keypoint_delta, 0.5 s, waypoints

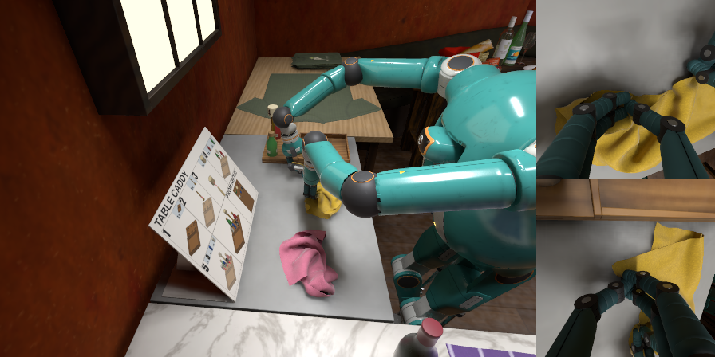R 105 691 930, 31 95 -5, 94 -32 -10, 0, tips 0 1 144, 12 4 147, -12 -2 146. L 124 694 813, 3 98 21, 35 -21 91, 0, tips 0 7 145, 12 -2 146, -12 -3 145. Base. Camera 711, -2 61 79, 100 4 0

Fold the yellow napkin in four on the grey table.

R502471501497502500496502498t500490499i500507498m500511500 L500505499500500500500500500t500487493i500509495m500510495
